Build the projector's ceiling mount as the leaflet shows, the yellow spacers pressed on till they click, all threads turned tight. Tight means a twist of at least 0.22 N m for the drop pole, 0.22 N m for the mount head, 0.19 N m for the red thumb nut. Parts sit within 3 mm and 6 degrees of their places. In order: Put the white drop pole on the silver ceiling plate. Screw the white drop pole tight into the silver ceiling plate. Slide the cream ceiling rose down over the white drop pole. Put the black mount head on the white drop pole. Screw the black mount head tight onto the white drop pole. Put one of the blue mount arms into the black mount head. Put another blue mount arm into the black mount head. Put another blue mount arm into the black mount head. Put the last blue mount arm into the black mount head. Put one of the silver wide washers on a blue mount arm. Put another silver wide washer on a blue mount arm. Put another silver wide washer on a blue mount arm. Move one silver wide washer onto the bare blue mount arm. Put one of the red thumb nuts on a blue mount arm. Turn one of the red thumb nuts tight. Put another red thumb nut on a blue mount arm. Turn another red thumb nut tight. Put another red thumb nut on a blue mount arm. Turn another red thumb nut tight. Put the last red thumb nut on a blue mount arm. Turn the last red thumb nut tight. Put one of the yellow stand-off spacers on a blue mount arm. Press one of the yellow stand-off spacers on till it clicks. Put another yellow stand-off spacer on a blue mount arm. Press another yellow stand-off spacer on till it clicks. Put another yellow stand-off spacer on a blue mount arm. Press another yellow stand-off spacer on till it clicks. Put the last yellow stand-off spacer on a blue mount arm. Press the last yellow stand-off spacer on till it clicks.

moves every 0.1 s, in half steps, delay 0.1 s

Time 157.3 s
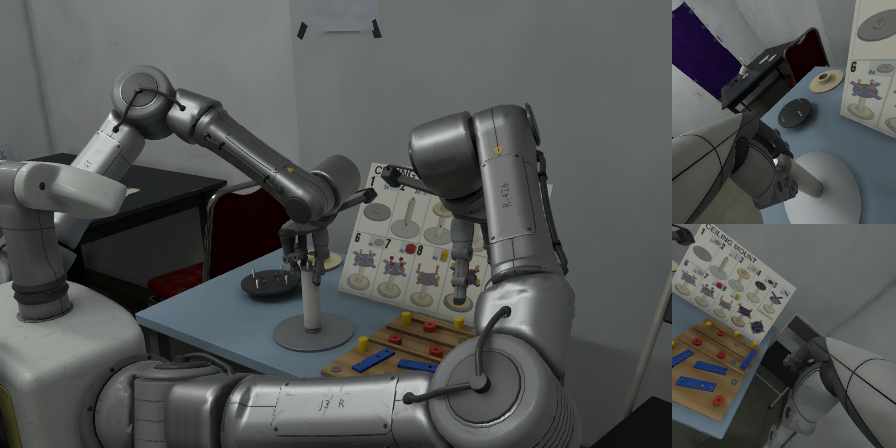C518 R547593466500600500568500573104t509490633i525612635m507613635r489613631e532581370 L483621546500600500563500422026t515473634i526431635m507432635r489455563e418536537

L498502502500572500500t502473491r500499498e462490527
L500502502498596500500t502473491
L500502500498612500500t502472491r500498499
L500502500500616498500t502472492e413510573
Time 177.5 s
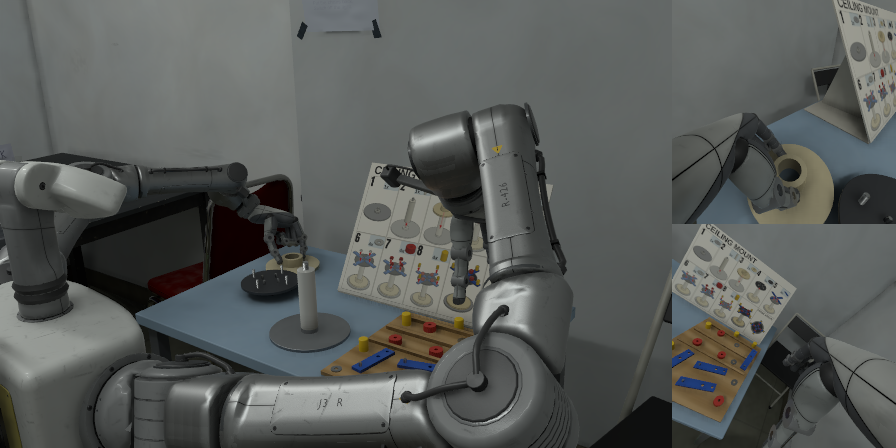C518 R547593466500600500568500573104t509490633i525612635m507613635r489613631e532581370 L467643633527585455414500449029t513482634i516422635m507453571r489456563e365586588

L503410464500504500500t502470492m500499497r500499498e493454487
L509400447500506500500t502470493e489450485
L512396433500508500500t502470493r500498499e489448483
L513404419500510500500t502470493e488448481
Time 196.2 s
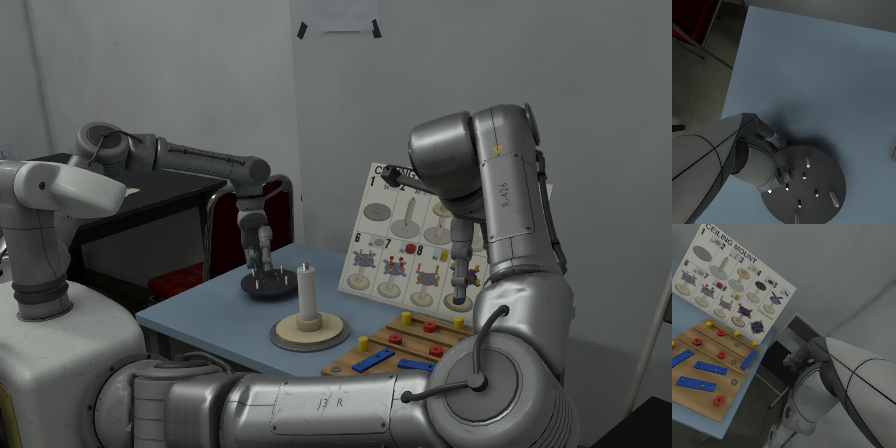C518 R547593466500600500568500573104t509490633i525612635m507613635r489613631e532581370 L454644608520561424516421440006t518451632i525428635m507430634r489457570e378566581

Lt505461473m499521489r500500497
Lt505462474r500500497
Lt505463475i497519493r500500497
Lt505463475r500500497
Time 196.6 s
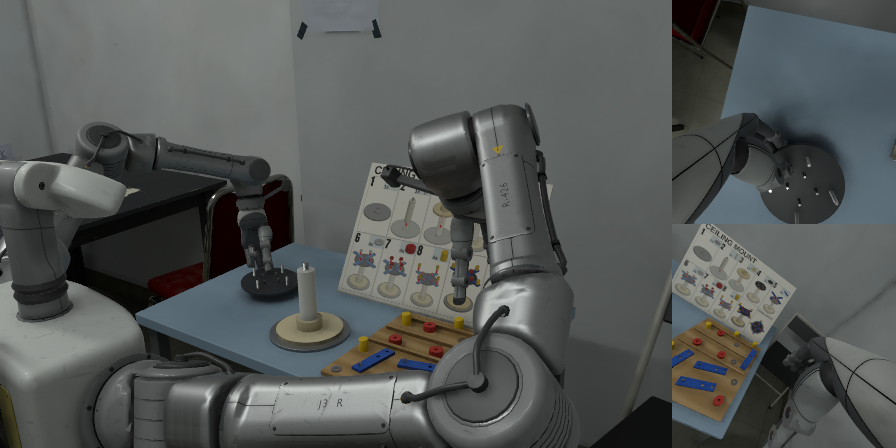C518 R547593466500600500568500573104t509490633i525612635m507613635r489613631e532581370 L454643608520561423515421441001t519449631i526431634m508432634r489457566e378566581

Lt505463475r500499497
Lt505463475r500499497
L498494500t505463475m497521490
L498480500t505463475r500499498
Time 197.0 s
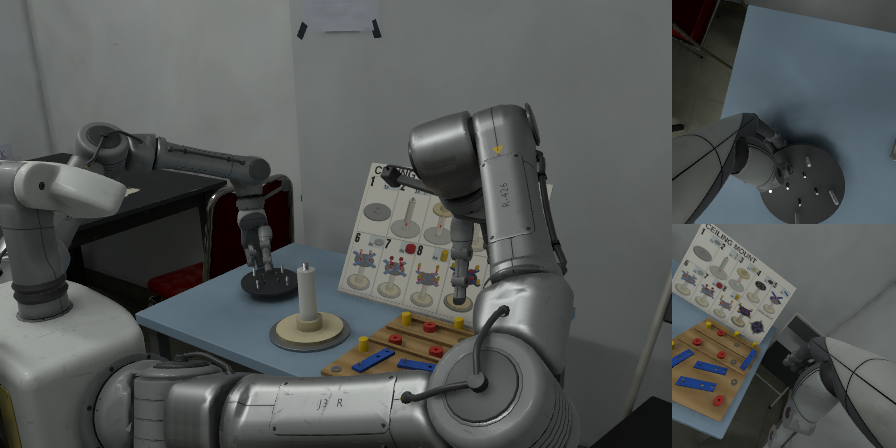C518 R547593466500600500568500573104t509490633i525612635m507613635r489613631e532581370 L454643608520561423515421441001t519449631i525431634m508432634r489456562e378566581

L498466500t505463475
L498456500t505462475i497520493r500499499e507482491
L498452498t505462474r500498499
L498456498t505461474
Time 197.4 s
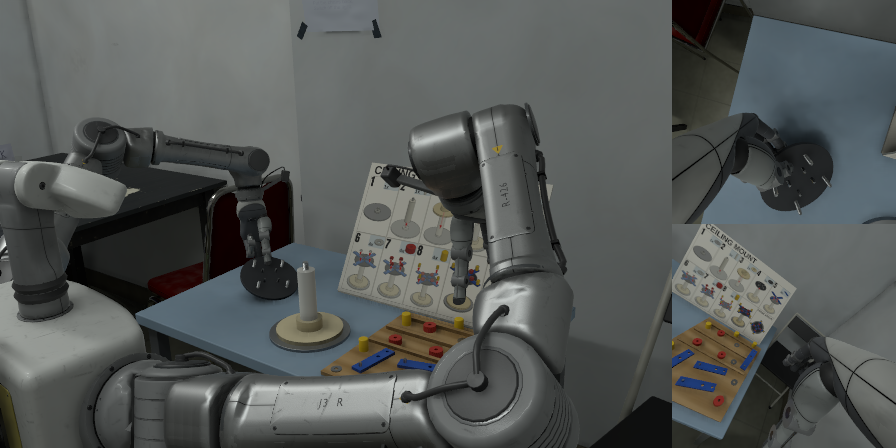C518 R547593466500600500568500573104t509490633i525612635m507613635r489613631e532581370 L454637608520561424515421441000t519449632i524432634m506435633r489454561e377563580

L498464500t505461473m500517492
L498480500t505461473
Lt505461473
Lt505461473
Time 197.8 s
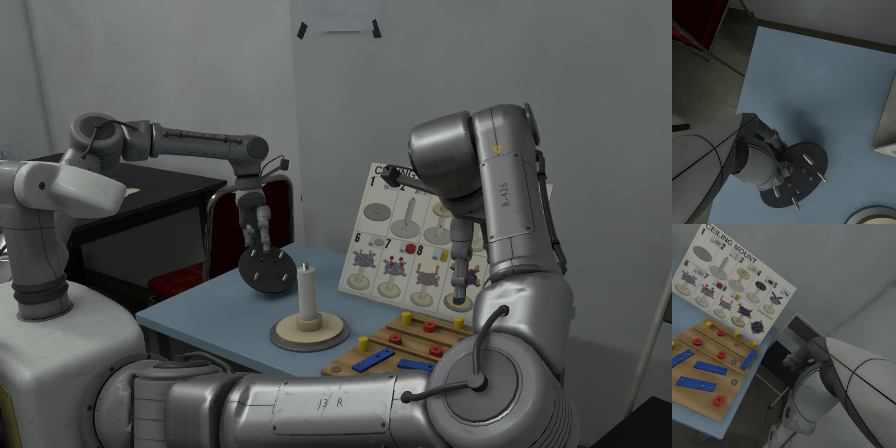C518 R547593466500600500568500573104t509490633i525612635m507613635r489613631e532581370 L454631608520562424516421440000t519449632i524432634m507436632r489453560e377561578

Lt505461473
Lt505461473
Lt504460473
Lt504460473m499516493
Lt504460473
L498490498t503464476i499518494m499515494
L499472494498500500500t502467479i499516494m499513494
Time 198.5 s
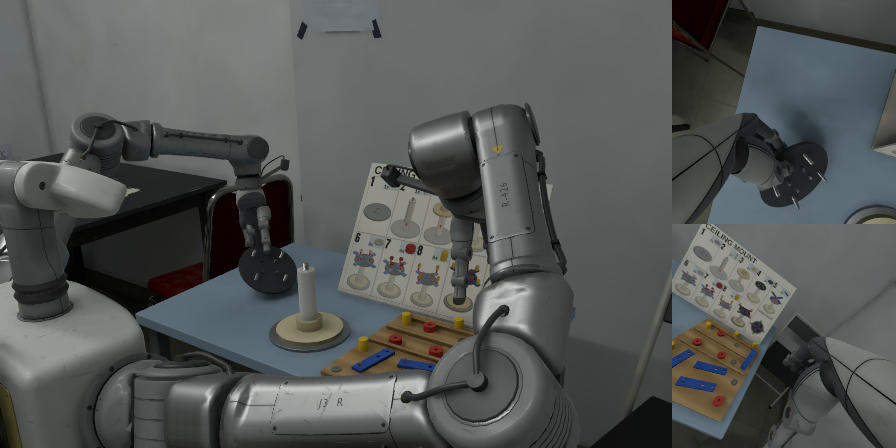C518 R547593466500600500568500573104t509490633i525612635m507613635r489613631e532581370 L455631608520562424516421440000t519449632i524432634m506435633r489453560e377561578

L506452482494502495500t502469481i499515495m500512495
L515440463489502491500t501470482i499514496m500511496
L523436446485502489500t501471483i499513496m500510496
L526436438481500486500t501471483i499512496
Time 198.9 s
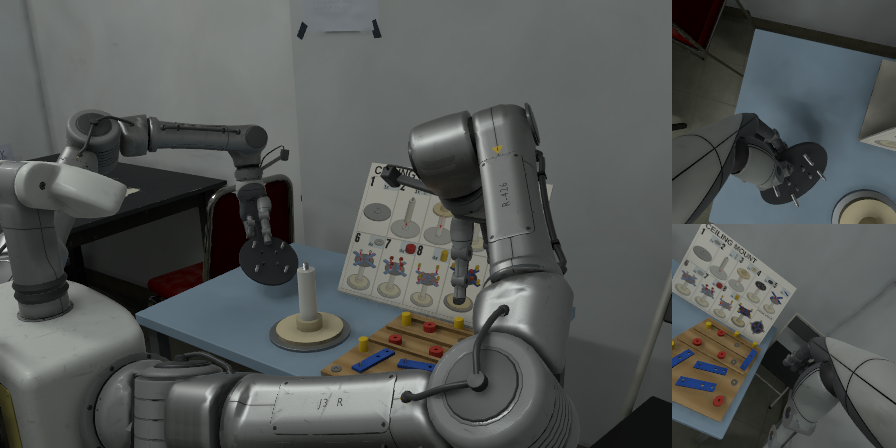C518 R547593466500600500568500573104t509490633i525612635m507613635r489613631e532581370 L456623604521558421513419443000t519449632i524432634m506435633r489453560e376558577

L528440434477502484500t501472484m500510496e485510507
L528446432474502482500t500473484e483524515
L528452430472502481500t500473484e482536521
L531458426472502479500t500473485i499511497m499509497e484544523
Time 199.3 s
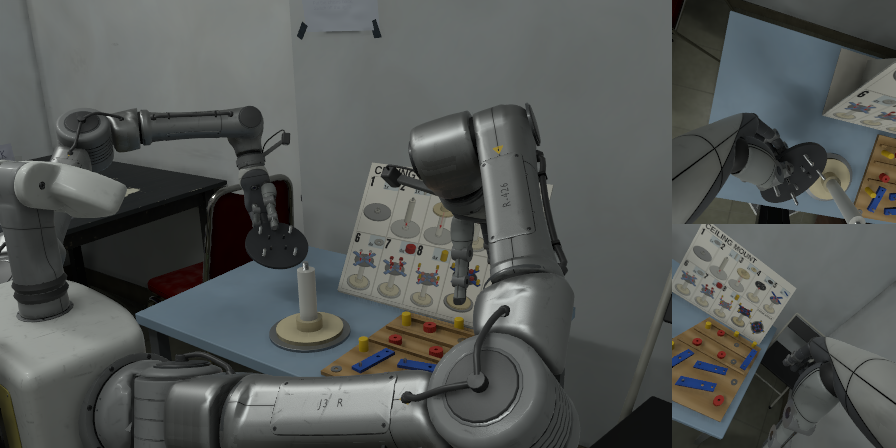C518 R547593466500600500568500573104t509490633i525612635m507613635r489613631e532581370 L463611591526544414503411455000t519449632i524432634m507435633r489453560e372558578

L533466423474502480500t500472485e488550525
L535476419474502482500t500472485e494552524
L537486417475502484500t500473485e498558524
L537496417477500484500t500473485e504560524
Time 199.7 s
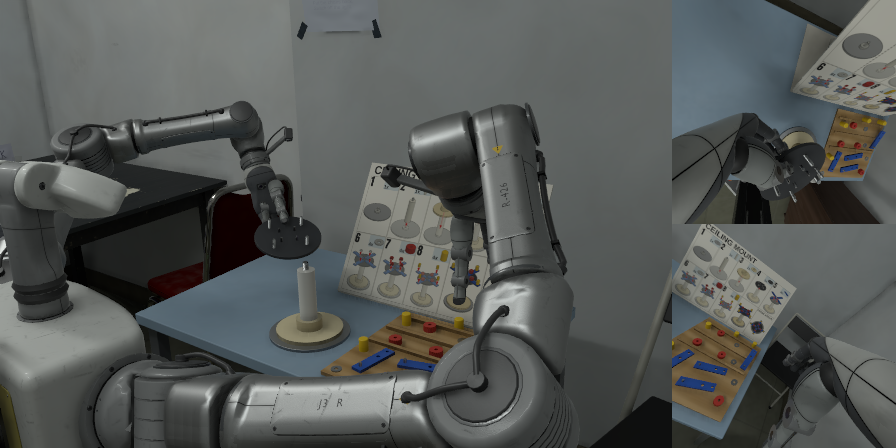C518 R547593466500600500568500573104t509490633i525612635m507613635r489613631e532581370 L471602572529522407489404474000t519450632i524432634m506435633r489453560e368570583

L533504425481500486500t500473485e508556521
L525510440487500491500t499473485e511544515
L515512461492500495500t499473485e511530509
L506508480t499473485
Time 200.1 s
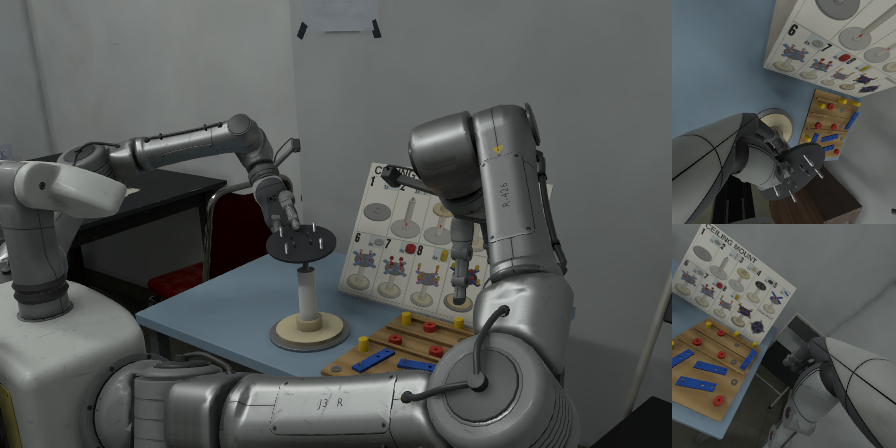C518 R547593466500600500568500573104t509490633i525612635m507613635r489613631e532581370 L477603559529511405482403484000t519450632i524432634m506435633r489453560e369577586

Lt499473485
Lt499473484
L498498500498500500500t499473484
Lt499473484
